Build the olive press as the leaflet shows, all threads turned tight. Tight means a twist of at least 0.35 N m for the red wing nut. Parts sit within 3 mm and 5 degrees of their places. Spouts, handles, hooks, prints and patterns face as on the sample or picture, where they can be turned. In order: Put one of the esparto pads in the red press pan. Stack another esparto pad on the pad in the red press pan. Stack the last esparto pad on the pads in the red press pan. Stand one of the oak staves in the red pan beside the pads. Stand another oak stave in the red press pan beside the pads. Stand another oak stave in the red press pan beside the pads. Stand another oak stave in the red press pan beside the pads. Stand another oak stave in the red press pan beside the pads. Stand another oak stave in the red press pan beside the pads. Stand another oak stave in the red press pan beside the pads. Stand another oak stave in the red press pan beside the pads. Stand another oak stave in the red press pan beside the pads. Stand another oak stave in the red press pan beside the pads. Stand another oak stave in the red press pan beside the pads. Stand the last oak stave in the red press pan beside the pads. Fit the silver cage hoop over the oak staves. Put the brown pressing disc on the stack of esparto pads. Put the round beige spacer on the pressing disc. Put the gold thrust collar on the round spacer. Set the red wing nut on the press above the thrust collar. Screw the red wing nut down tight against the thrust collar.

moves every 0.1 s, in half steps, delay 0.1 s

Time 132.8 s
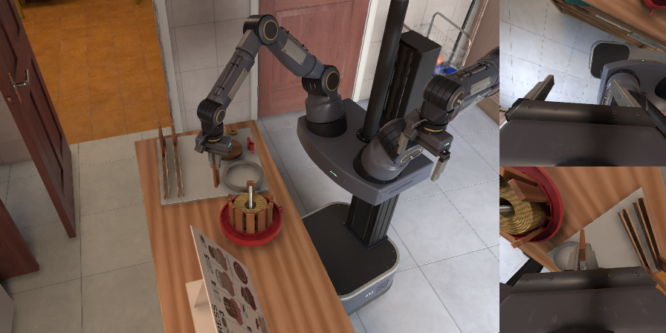C544 R469768525500600500406500535010e507670583 L609710468500600500448500586110e668664518

R546504439500516500500
R537506444500514500500
R535506445499512498500
R530506453497512499500
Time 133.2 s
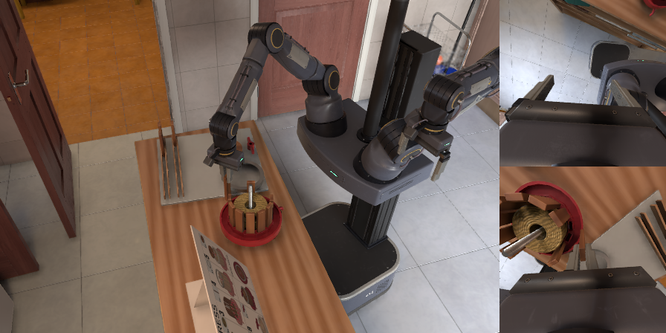C544 R479769511500600500411500546010e510671572 L609710468500600500448500586110e668664518

R528504461498510501500
R518502478
R506500494500502500500
hold
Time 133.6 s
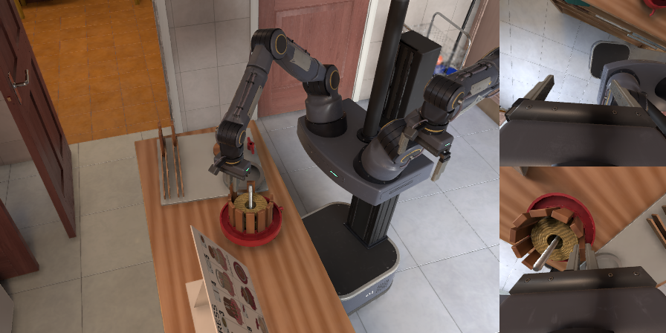C544 R483770503500600500414500551010e513673566 L610710468500600500448500586110e668664518

hold
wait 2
R501500502
R500504500
R498506501
